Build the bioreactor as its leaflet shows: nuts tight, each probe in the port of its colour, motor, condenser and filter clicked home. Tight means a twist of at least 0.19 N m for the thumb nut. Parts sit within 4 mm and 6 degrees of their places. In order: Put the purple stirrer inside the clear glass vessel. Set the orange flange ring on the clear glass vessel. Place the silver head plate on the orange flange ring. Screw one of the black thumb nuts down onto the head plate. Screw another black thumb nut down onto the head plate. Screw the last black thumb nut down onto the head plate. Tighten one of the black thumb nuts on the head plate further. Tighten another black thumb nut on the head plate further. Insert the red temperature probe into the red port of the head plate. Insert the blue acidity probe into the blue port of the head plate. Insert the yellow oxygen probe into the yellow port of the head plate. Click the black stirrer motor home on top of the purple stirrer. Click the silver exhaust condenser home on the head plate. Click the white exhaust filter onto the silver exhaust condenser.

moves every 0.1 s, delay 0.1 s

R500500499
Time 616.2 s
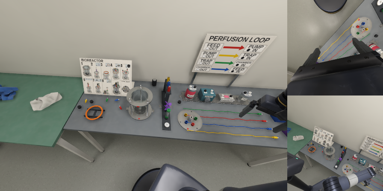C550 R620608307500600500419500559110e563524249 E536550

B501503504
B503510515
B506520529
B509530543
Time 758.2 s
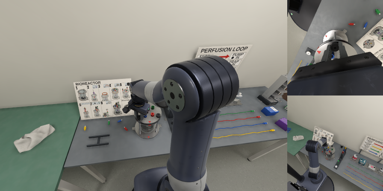C544 R494639351500600500423500563024e523528290 E493544

R501500500500550500500
R501500500500550500500
R501500500500551500500
R500500500500551500504
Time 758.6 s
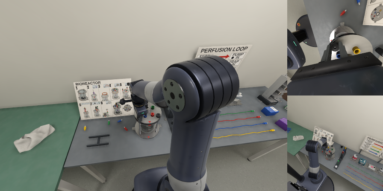C544 R494639351500600500476500597025e523528290 E493544

R500500500500550500500
R500499500500546500500
R500499501500530500500
R501499501500511500500
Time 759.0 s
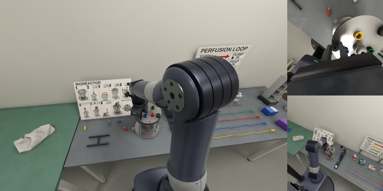C544 R494639351500600500543500590025e523528290 E493544

hold
R501500500501501500504
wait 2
R501500500500500500510
R501500500500500500507
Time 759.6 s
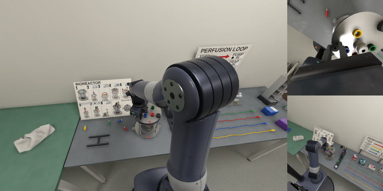C544 R494639351500600500547500588024e523528290 E493544

hold
R501499500
R501499500500496500500
R501499500500477500500
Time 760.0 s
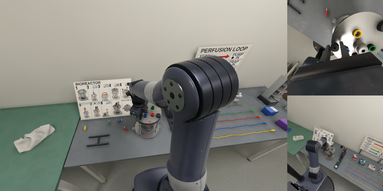C544 R494639351500600500547500588031e523528290 E493544

R500500499500457500500
R500500499500447500500
R501500500500445500500
R501499500500444501500
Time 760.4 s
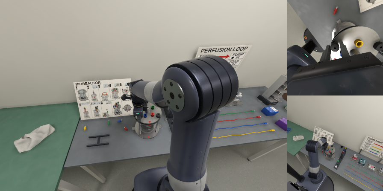C544 R494639351500600500484500599031e522528290 E493544

R501499500500448501500
R501500499500468500500
R501500499500489500500
R501500499500498500500
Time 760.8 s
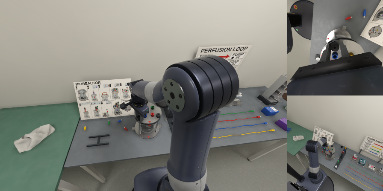C544 R494639351500600500431500573031e523528290 E493544

R501499500500500500493
hold
R500500500500500500493
hold
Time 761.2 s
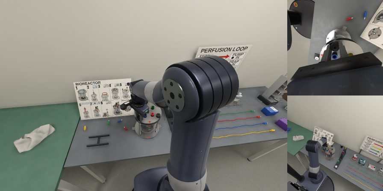C544 R494639351500600500431500572026e523528290 E493544

R500500500500504500493
R500500500500523500504
R500500500500545500500
R500499500500555500500
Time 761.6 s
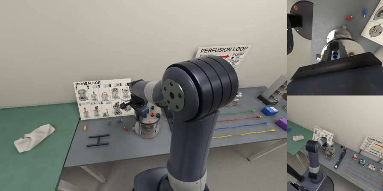C544 R494639351500600500441500581025e522528290 E493544

R500499500500557500500
R501499500501557500504
R501500500501552500500
R500500500500534500500
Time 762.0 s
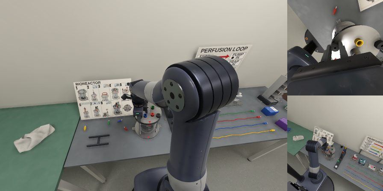C544 R494639351500600500518500598026e523528289 E493544

hold
R501500500500502500504
hold
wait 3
R501500500500500500510
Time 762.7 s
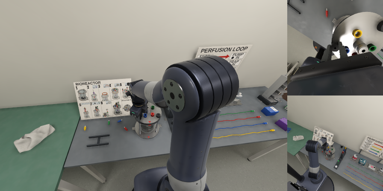C544 R494639351500600500547500589024e523528290 E493544

R501500500500500500508
hold
R501499500
hold
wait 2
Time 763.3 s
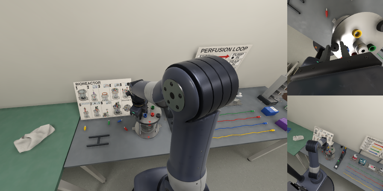C544 R494639351500600500547500589032e522528290 E493544

R501488500500500500504
R504477501500499500500
R515473508500492500500
R528477518500483500500
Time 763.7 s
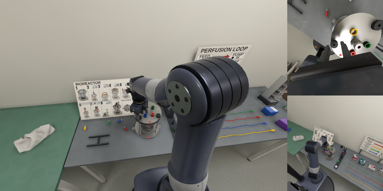C544 R495632352500600500544500590036e524528287 E493544

R538484525500475500500
R544490529500470500500
R546495530500467500500
R546499530500466500500
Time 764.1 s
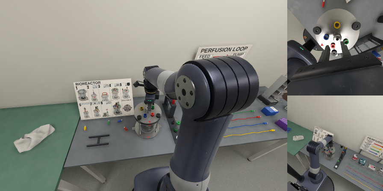C544 R512626363499600500507500600036e528528289 E493544

R546501530500467500500
R547503531501467500500
R547505531501466499500
R545507529501467499500
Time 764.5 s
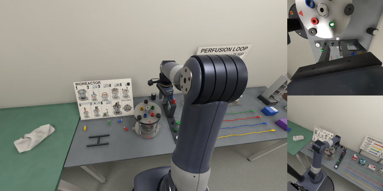C544 R532627377499600500458500591036e533531298 E493544

R542509528500469500500
R538510525500473500500
R528509519501482499500
R519508512501491499500
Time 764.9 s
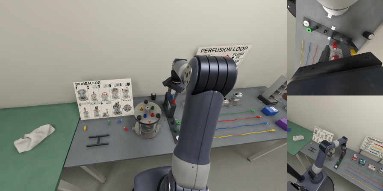C544 R550632389499600500423500564036e540538312 E493544

R510506506
R505505502500499500500
hold
hold
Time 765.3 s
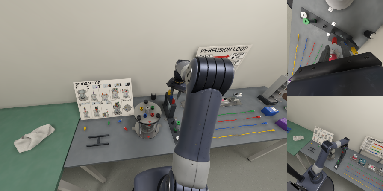C544 R553634391500600500421500561036e542539314 E493544

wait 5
R501511499
R501522499
R501524498
R501518498
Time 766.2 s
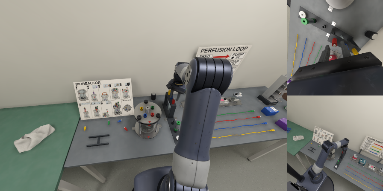C544 R554639391500600500421500561036e542540316 E493544

R501509499
R500503499
hold
R500499499500501499464
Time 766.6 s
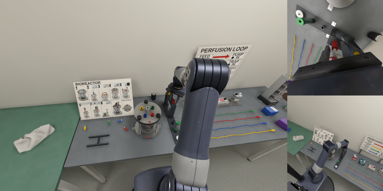C544 R554644390500600500421500561036e542542318 E493544

hold
R500499499501500500500
hold
hold
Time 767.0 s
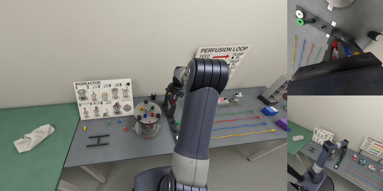C544 R554644390500600500422500562018e542542318 E493544

hold
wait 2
R500487499
R500474499
R500464499
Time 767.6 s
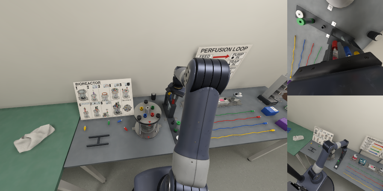C544 R554642390500600500421500562017e542541317 E493544

R500460499
R500459499
R500460499
R501460499
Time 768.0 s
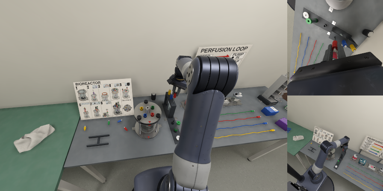C544 R554626390500600501421500562017e541537311 E493544

R501463499
R500471499
R500480499
R500490499
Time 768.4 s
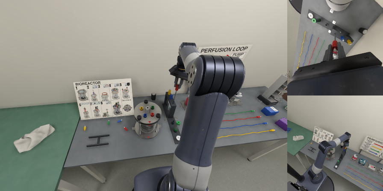C544 R554610390500600501421500562017e541535307 E493544

hold
R500499499
hold
R499498498500499500500
R494492493500496500500
